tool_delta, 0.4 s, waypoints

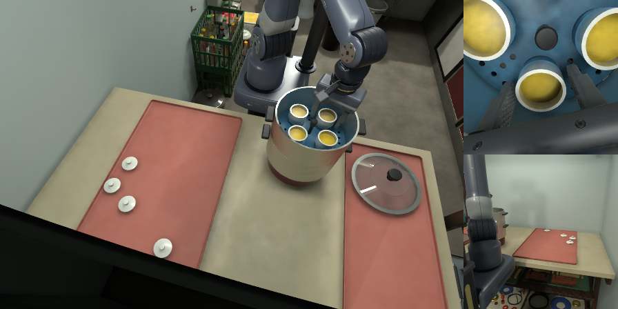R 275 535 445, 1 100 1, -83 0 56, 63. Base. Camera 738, 1 86 52, 100 -1 0

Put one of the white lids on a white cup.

R514505444501502497500 B500500500
